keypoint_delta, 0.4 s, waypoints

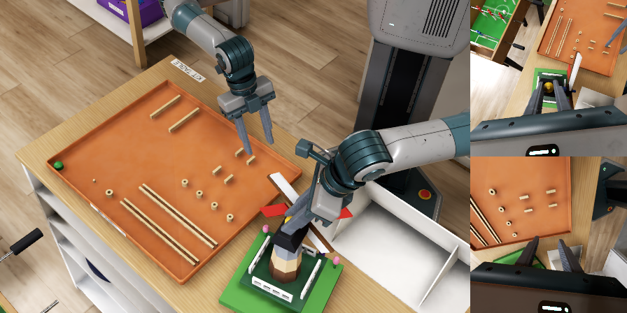R 66 1087 957, 24 95 -19, 87 -12 48, 51. L 117 965 643, -39 91 11, 25 0 97, 26. Base. Camera 2042, 0 77 64, 100 -1 0

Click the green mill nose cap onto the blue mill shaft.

R460463547449504535435521557 L500500501497500489502501511 B500500500
